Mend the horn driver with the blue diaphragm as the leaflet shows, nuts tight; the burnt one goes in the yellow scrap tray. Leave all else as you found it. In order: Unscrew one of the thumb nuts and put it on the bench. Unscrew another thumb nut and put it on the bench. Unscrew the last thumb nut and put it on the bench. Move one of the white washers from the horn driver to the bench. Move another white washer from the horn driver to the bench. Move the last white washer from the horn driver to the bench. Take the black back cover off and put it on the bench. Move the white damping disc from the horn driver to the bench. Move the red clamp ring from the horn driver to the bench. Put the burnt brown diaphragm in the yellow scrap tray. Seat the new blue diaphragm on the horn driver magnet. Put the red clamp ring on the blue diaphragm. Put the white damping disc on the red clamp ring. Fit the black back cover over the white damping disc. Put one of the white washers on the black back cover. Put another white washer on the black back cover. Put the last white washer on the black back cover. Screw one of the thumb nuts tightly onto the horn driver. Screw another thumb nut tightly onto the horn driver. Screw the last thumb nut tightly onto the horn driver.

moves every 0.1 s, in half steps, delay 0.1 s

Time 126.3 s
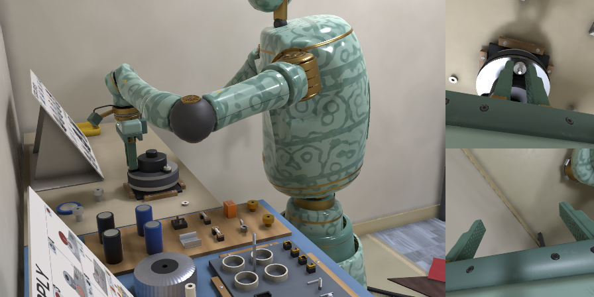C519 R561650722501600500501500400110e500609687 L442612537500600499463501593017e487566482

hold
L500484500
L500458500
L507446480500492500500
L520452447500478500500
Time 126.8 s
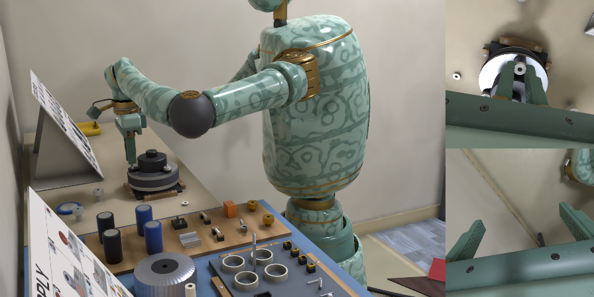C519 R561650722501600500501500400110e500609687 L442606536499600499461501592016e487562481

L528472417500468500500
L534494402500464500500
L534522404500464498500
L530550415500464498500
L523570433500464500500
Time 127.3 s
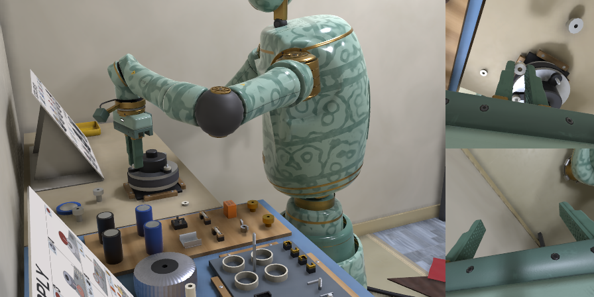C519 R561650722501600500501500400110e500609687 L450607513500600500435500576016e504561466

L514582455500464500500
L509582476500464500500
L506572490500464500500
L502554496500470502500
L502536498500480502500
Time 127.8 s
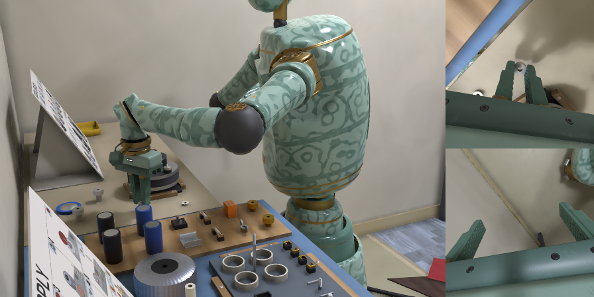C519 R561650722501600500501500400110e500609687 L452627506500600500414500552016e510567463

L502520500500490500500
L500508500500496500500
hold
hold
L500502500500500500517
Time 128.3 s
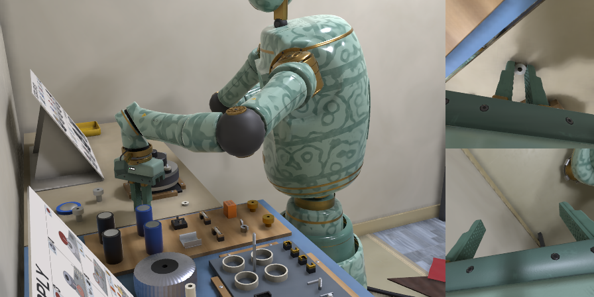C519 R561650722501600500501500400110e500609687 L452629506500600500412500547016e510568463

hold
hold
hold
L502496500
L502478500
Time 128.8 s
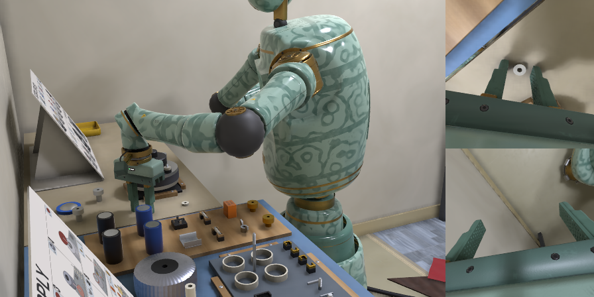C519 R561650722501600500501500400110e500609687 L452629506500600500412500547033e510568463

L502456502500496500500
L504432508500470500500
L509420518500442500500
L516420535500426500500
L524430553500424498500
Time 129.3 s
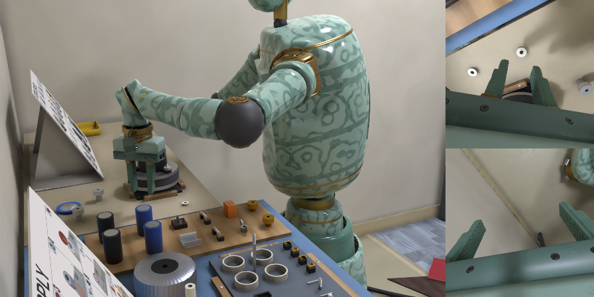C519 R561650722501600500501500400110e500609687 L454615508499600500402499521033e510563463

L533446567500422498500
L535460574500422498500
L535474573500424498500
L533484567500424498500
L526492555500424500500
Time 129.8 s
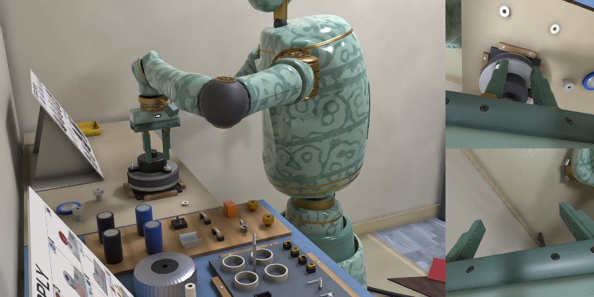C519 R561650722501600500501500400110e500609687 L462603528499600499415499447033e502553467

L520494543500430500500
L513496523500456500500
L506498508502482498500
hold
L500500500
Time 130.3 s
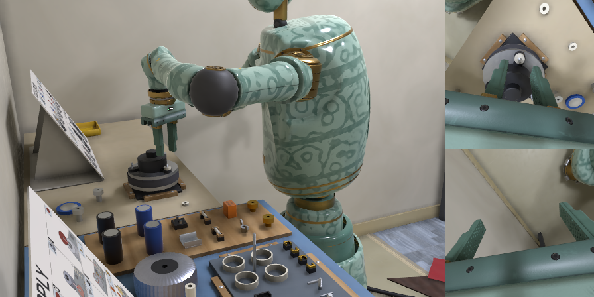C519 R561650722501600500501500400110e500609687 L465602534500600500438500421033e499550470

hold
hold
hold
L500500500
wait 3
L500516502
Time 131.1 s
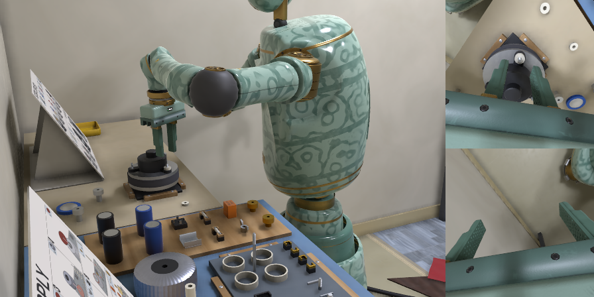C519 R561650722501600500501500400110e500609687 L465603534500600500438500422033e498550470

L498532502
L498538502
L500532500
L502526500500500502500
L502520500
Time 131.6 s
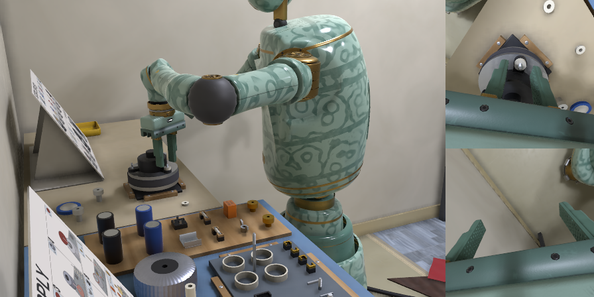C519 R561650722501600500501500400110e500609687 L465611534500600500438500422033e498555470

L502512500
hold
hold
hold
L500498498500500500466
hold
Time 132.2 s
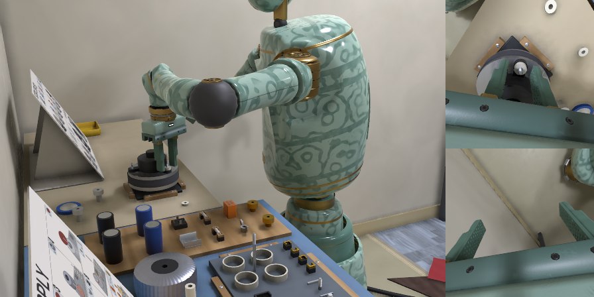C519 R561650722501600500501500400110e500609687 L465612534499600500438499421033e498556470

hold
L500496498
L500472498
L500448506500502500500
L492442534500512500500
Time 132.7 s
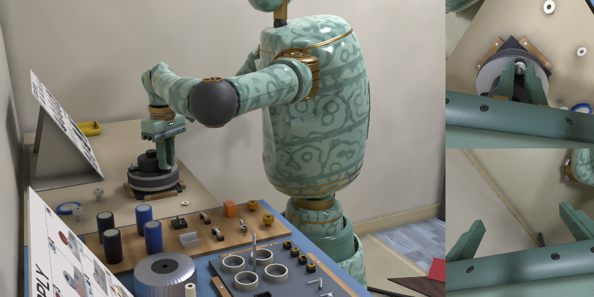C519 R561650722501600500501500400110e500609687 L464609534499600500438499421016e498553470

L481450569500522498500
L472468595498526500500
L471484605500528500500
L473502605502528500500
L473518603502528502500
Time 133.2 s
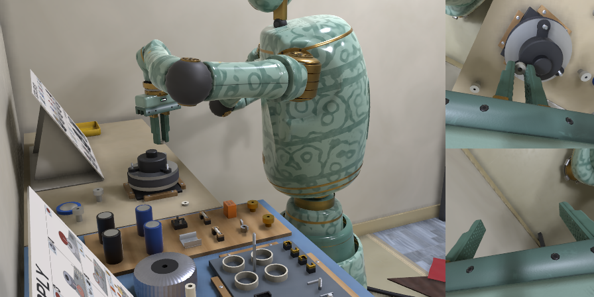C519 R561650722501600500501500400110e500609687 L459600555501600499423500436016e481548490

L474544595502528502500
L480566581502528502500
L485584557502528502500
L490590535502528502500
L497582518502528502500
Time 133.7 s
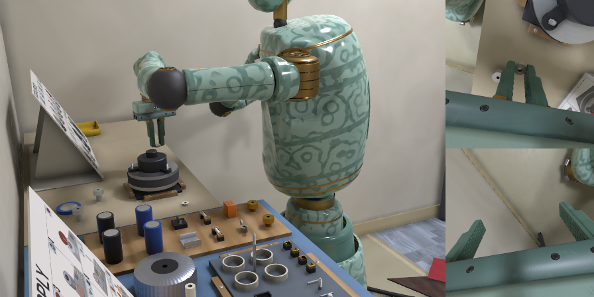C519 R561650722501600500501500400110e500609687 L453615575500600499409500458016e472561507

L498568508502526502500
L500550502500520502500e506548502
L502532500500512500500
L502516500500506500500
hold
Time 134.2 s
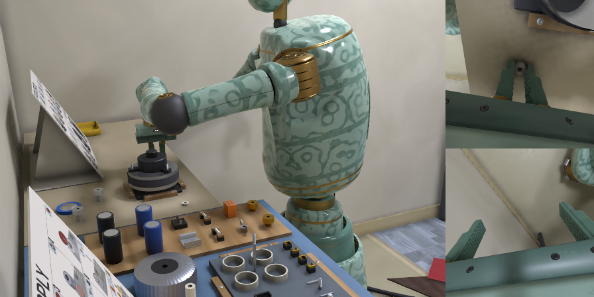C519 R561650722501600500501500400110e500609687 L452629577500600499403500474016e473571508

hold
L500502500500500500534
hold
hold
hold
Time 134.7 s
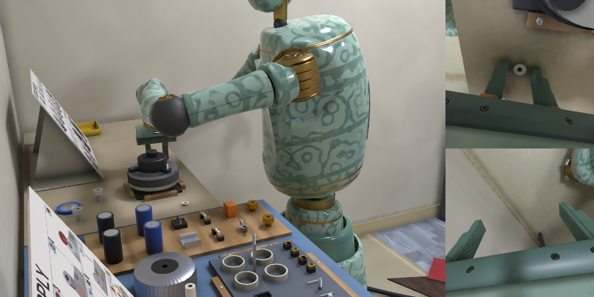C519 R561650722501600500501500400110e500609687 L452629577500600499403500475050e473571508

L502480498
L502448498
L500420494500504500500
L501408484500514500500
L502410466500520500500
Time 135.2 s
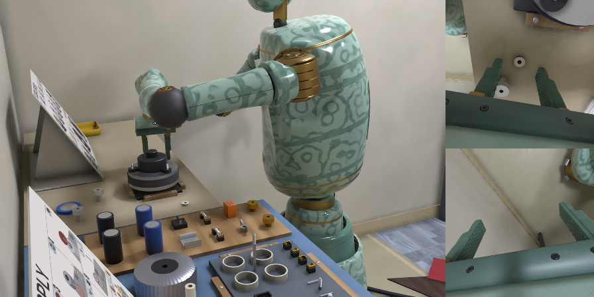C519 R561650722501600500501500400110e500609687 L452618576499600500403499477050e473561506

L503420444500522500500
L503438424500522498500
L504454412498522498500
L504470408498522500500e541498428
L504482412500522500500
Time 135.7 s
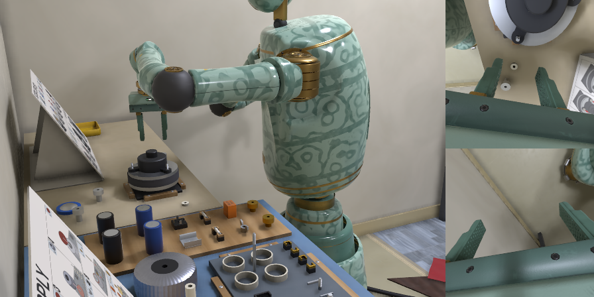C519 R561650722501600500501500400110e500609687 L453601561499600500400499495050e478553494

L505492424500522498500
L503496438498522498500
L504498458498516500500
L503498480498508500500
hold
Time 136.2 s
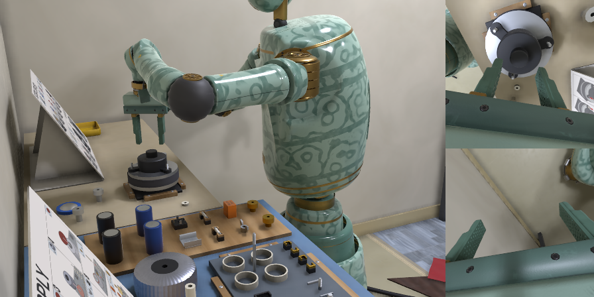C519 R561650722501600500501500400110e500609687 L454599543499600500401499514050e488555480

hold
hold
L500510500
L502520498
L502526498
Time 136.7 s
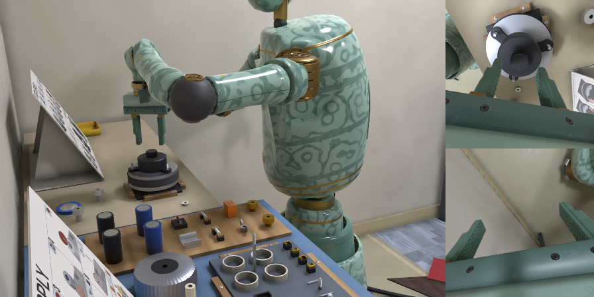C519 R561650722501600500501500400110e500609687 L454600542500600499401500515050e488557480

L502526500
L502524500
L502518500
L500510500
hold
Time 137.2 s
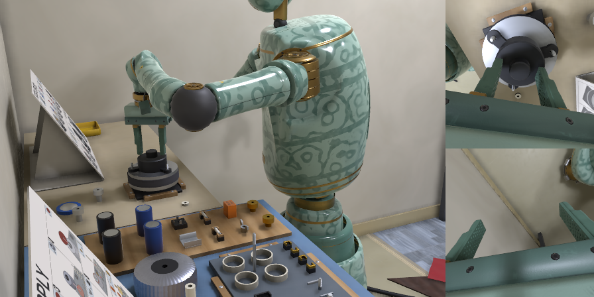C519 R561650722501600500501500400110e500609687 L454606542500600499401500514050e488560479

hold
hold
L502498500502500500460
L500500500502500500460
L500500500500500500462
hold
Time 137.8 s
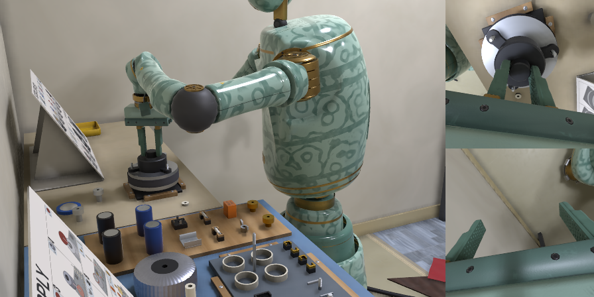C519 R561650722501600500501500400110e500609687 L454606542500600500401500514029e488560479

hold
hold
L500492500
L500478500
L502460500
L502444500
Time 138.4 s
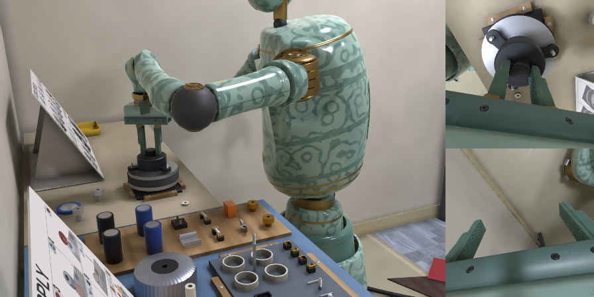C519 R561650722501600500501500400110e500609687 L454603542500600500401500514029e488557479

L495444520
L485454557
L476472585
L472488597e446492587
L472498601
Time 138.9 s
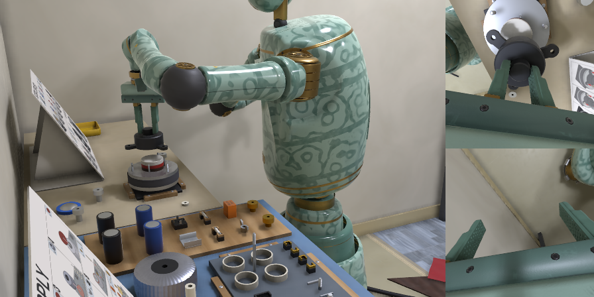C519 R561650722501600500501500400110e500609687 L450593555500600499401500515029e479550493

L472504601
L472508601
L473510603
L472514601
L472522599
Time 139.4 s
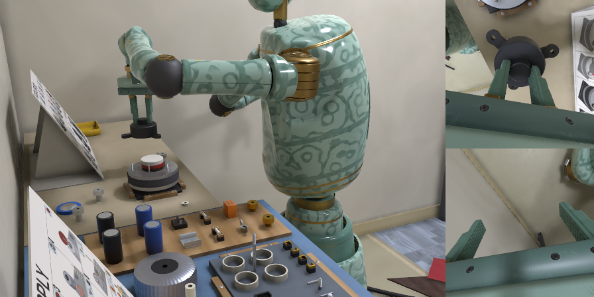C519 R561650722501600500501500400110e500609687 L443594582500600499401501515029e470550519

L472536593
L476550587
L481564573
L486572553
L489572533
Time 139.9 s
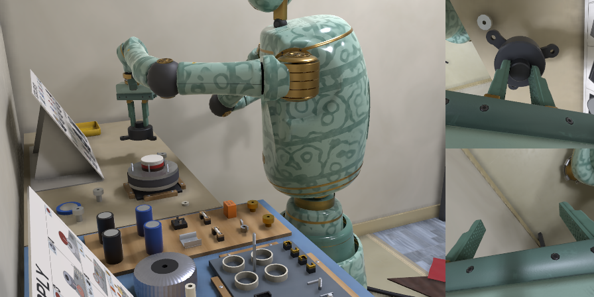C519 R561650722501600500501500400110e500609687 L436607604501600499401501514029e469559541

L495566516
L498552506
L500536502
L500520500
hold
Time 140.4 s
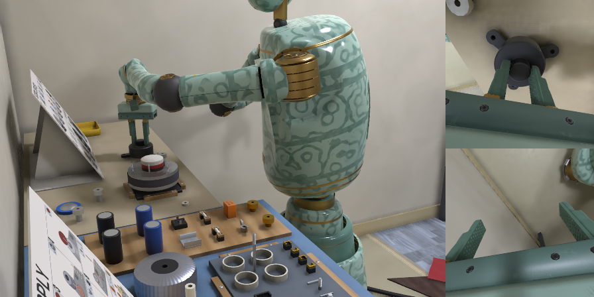C519 R561650722501600500501500400110e500609687 L435621607500600499401500514029e470567545

hold
hold
L500502498500500500540
L500502498500500500540
L500502498500500500540
L502500500500500500511
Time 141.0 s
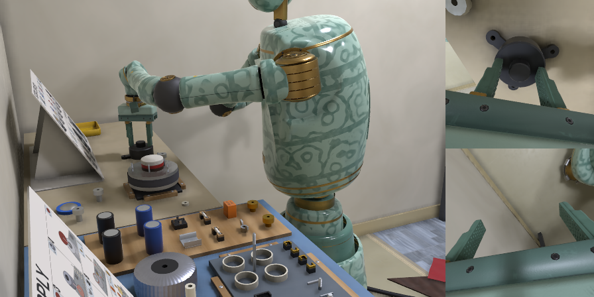C519 R561650722501600500501500400110e500609687 L435621607500600499401500514071e470567544

hold
hold
L500488498
L500468498
L503446486
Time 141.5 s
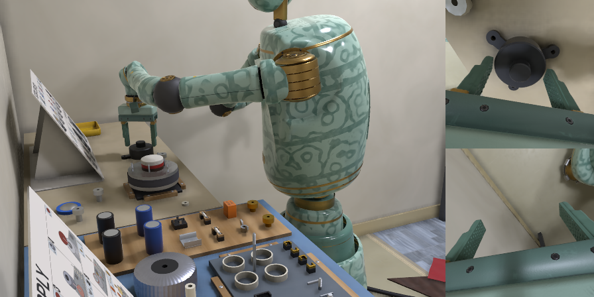C519 R561650722501600500501500400110e500609687 L435620607500600499401500514076e470566544

L512432461
L521438433
L526456411e496480402
L530474399e503492394
L531486394
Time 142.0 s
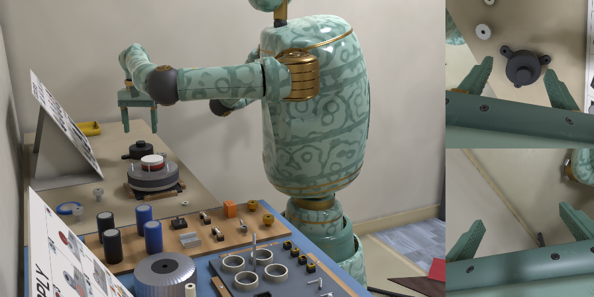C519 R561650722501600500501500400110e500609687 L440606592499600500401499514076e469559524

L531492394
L533496392
L531498393
L531498393
L532496398
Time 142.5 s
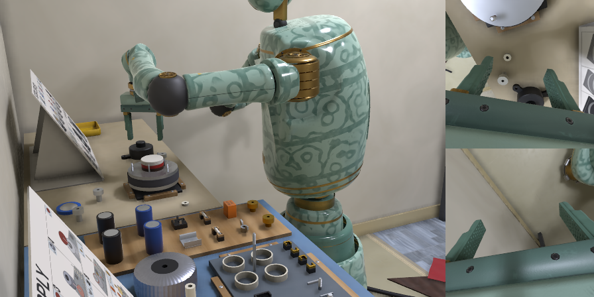C519 R561650722501600500501500400110e500609687 L447604565499600500401499514076e477558496

L530496407
L524498419e545506434
L521500433
L514500455
L507500480
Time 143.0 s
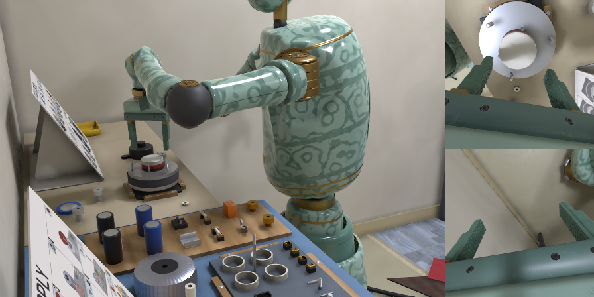C519 R561650722501600500501500400110e500609687 L454604544499600500401499514076e488559480

hold
hold
hold
L500510500
L500522500
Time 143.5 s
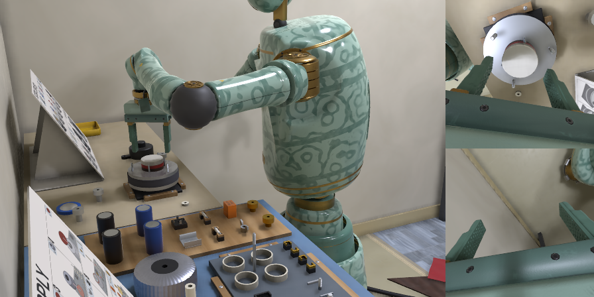C519 R561650722501600500501500400110e500609687 L454604542500600500401500514076e488559479

L502530500
L502528500
L502518500
hold
hold
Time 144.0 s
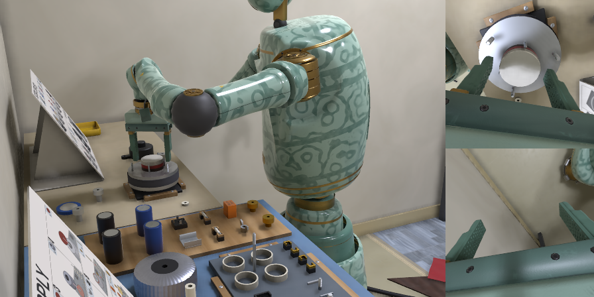C519 R561650722501600500501500400110e500609687 L454610542500600499401500514076e488563479

hold
L500498500500498500478
hold
hold
hold
L502488500
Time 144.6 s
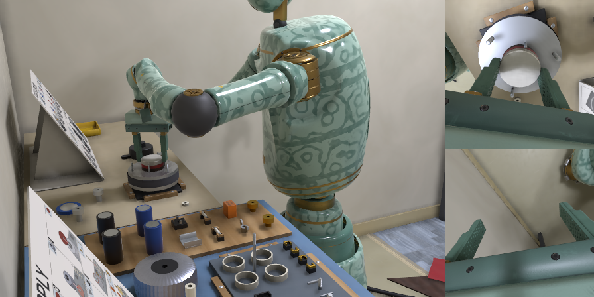C519 R561650722501600500501500400110e500609687 L454610542500600499401500514056e488563479

L500468500
L493456516500506502500
L478460545500512500500
L463476570500516500500
L456494582500518500500
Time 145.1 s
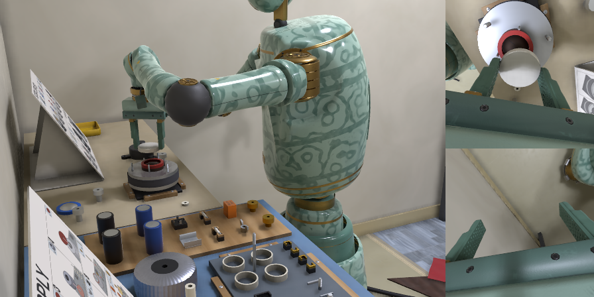C519 R561650722501600500501500400110e500609687 L450602551500600500402500521056e482557487

L454510586500520500500
L456522586500520500500e458528588
L458536580500520502500
L463554572502518502500
L472568555502518502500
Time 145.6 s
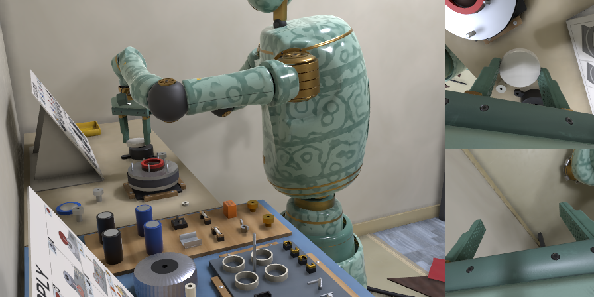C519 R561650722501600500501500400110e500609687 L438609572501600499407501538056e472564509

L482576537502520502500
L489572521502520502500
L494562510500518502500
L498548504500514502500
L500534502500510502500
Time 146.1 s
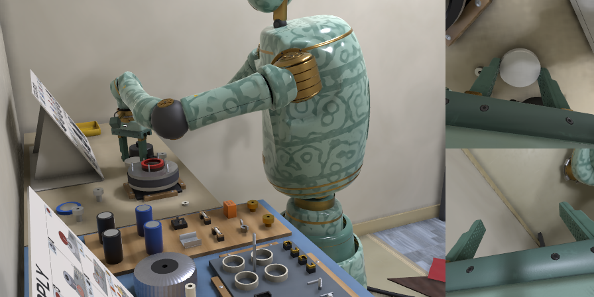C519 R561650722501600500501500400110e500609687 L435626578501600499415501552056e473577517

L500520500500506502500
hold
hold
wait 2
L502500498500500500519
hold
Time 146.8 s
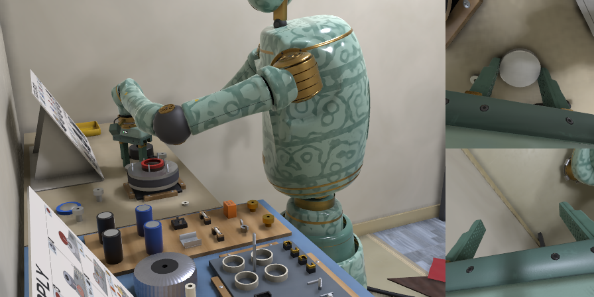C519 R561650722501600500501500400110e500609687 L435629578500600499416500554065e473579517

hold
hold
L500488500
L500468500
L504442494500494500500
L511420479500486500500
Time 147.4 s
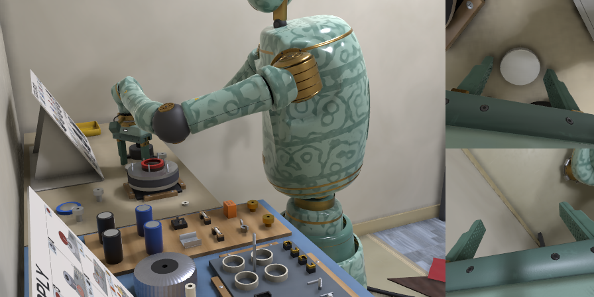C519 R561650722501600500501500400110e500609687 L435625577500600499416500554075e472575516

L522416459500480500500
L535430434500476500500
L544450418500476500500
L550466410500476498500e538476408
L550480408500476498500
